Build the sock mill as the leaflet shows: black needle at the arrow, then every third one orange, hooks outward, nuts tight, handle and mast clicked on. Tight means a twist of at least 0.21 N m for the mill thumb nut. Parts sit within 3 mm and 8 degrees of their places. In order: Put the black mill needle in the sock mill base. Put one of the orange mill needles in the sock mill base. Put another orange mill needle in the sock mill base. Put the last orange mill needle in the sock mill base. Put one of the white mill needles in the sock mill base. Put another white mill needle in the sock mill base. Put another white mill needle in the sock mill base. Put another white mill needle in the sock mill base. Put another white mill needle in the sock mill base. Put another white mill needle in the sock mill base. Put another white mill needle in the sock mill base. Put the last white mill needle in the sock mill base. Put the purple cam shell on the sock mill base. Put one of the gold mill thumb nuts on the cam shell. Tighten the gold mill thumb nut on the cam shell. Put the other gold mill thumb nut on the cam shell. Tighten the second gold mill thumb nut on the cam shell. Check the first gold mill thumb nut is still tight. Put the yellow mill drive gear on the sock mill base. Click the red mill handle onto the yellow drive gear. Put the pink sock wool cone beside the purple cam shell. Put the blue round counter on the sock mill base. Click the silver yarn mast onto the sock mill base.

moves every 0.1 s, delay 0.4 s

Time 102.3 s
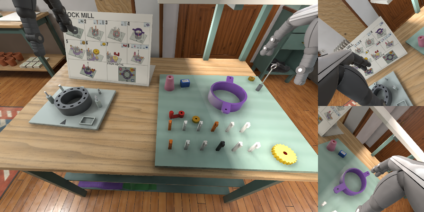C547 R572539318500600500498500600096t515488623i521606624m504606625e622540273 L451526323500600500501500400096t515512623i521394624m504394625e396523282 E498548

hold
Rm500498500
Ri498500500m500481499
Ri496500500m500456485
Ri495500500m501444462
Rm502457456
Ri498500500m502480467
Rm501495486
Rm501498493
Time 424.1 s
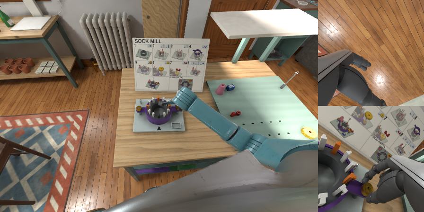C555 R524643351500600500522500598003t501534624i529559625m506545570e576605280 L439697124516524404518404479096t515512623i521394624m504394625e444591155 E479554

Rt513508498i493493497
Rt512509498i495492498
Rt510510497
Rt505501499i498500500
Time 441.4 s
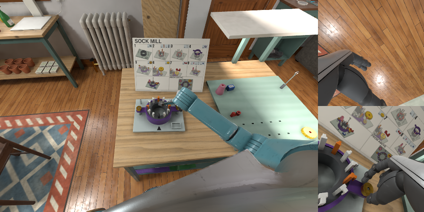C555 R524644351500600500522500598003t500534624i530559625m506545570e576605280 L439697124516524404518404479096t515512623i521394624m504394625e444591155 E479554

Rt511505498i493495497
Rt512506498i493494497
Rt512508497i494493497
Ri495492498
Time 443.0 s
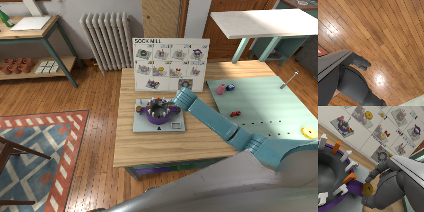C555 R524644351500600500522500598015t506526625i525567626m506545570e576605280 L439697124516524404518404479096t515512623i521394624m504394625e444591155 E479554

Ri495494499
Rt509505500i495495498
Rt510505499i494495497
Rt511505498i494495497
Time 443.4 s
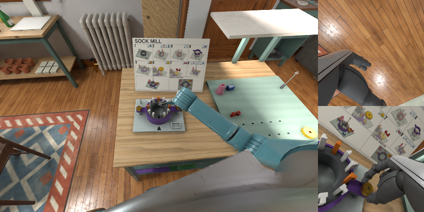C555 R524644350500600500522500598002t501535624i529559625m506545570e576605280 L439697124516524404518404479096t515512623i521394624m504394625e444591155 E479554

Rt512506498i493494497
Rt512507497i493494497
Rt512509497i494492497
hold
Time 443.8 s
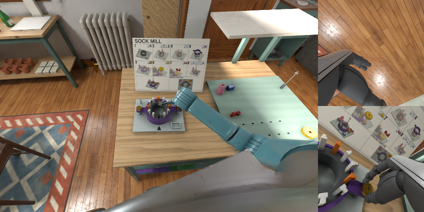C555 R524644351500600501522500598005t503533625i526561626m506545570e576605280 L439697124516524404518404479096t515512623i521394624m504394625e444591155 E479554

Rt505501500i497500500
Rt503498500i498503500
Rt503497500i499504500
Rt498497500i502503500
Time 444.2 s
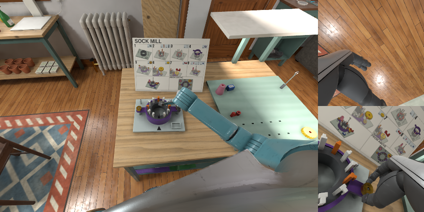C555 R524644351500600500522500598011t511528624i518564625m506545570e576605280 L439697124516524404518404479096t515512623i521394624m504394625e444591155 E479554

Rt491500500i508501500
Rt485504500i514497500
Rt484508500i515493500
Rt490508500i509492500
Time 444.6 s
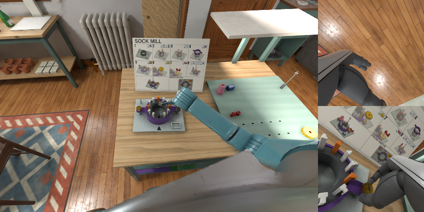C555 R524644351500600500522500598015t516526625i515567625m506545570e576605280 L439697124516524404518404479096t515512623i521394624m504394625e444591155 E479554

Rt499509499i501491499
Rt506510499i495490498
Rt508510499i494490498
Rt509506499i495493498
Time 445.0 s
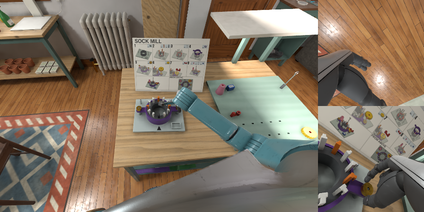C555 R524644351500600500522500598013t503528625i528566625m506545570e576605280 L439697124516524404518404479096t515512623i521394624m504394625e444591155 E479554

Ri495494498
Rt510505499i495495497
Rt511505499i494495497
Rt512506498i493495497
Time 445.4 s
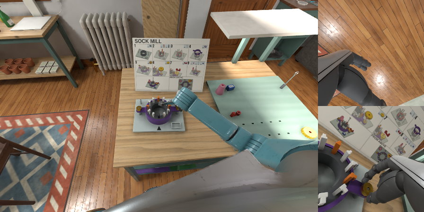C555 R524644351500600500522500598003t501534625i529559625m506545570e576605280 L439697124516524404518404479096t515512623i521394624m504394625e444591155 E479554

R500500500t513507498i493494498
Rt512508497i493493497
Rt511510497
hold
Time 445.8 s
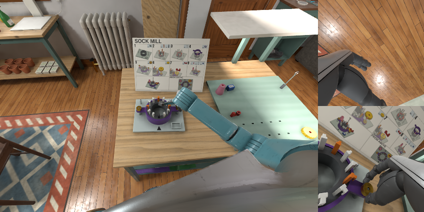C555 R524644351500600500522500598006t504532624i526561625m506545570e576605280 L439697124516524404518404479096t515512623i521394624m504394625e444591155 E479554

Rt504500500i498501500
Rt503497500i499504500
Rt501497500
Rt495498500i506502500
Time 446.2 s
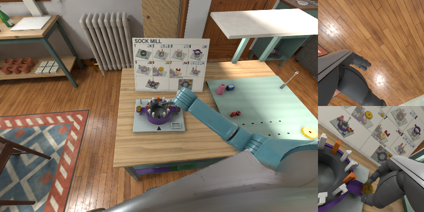C555 R524644351500600500522500598012t513528625i517565625m506545570e576605280 L439697124516524404518404479096t515512623i521394624m504394625e444591155 E479554

Rt487502500i512498500
Rt483506500i515494500
Rt487509500i511492500
Rt496509499i504492499
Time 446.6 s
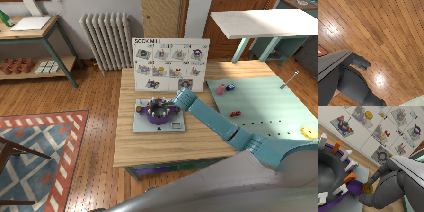C555 R524644351500600501522500598016t516525625i515568625m506545570e576605280 L439697124516524404518404479096t515512623i521394624m504394625e444591155 E479554

Rt504510499i497491498
Rt508510499i494490498
Rt509506500i495493499
hold
